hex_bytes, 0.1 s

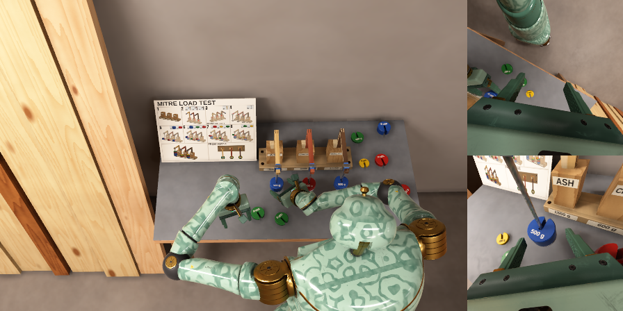R 108 1863 883, -45 63 63, 81 -1 59, 78. L -65 1687 670, 11 98 -15, -96 7 -28, 78. Base. Camera 1961, -4 87 49, 100 5 0

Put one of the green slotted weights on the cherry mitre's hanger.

81E86C6EE7BD79D84449B78A7438FC8978B96D54A5800800800
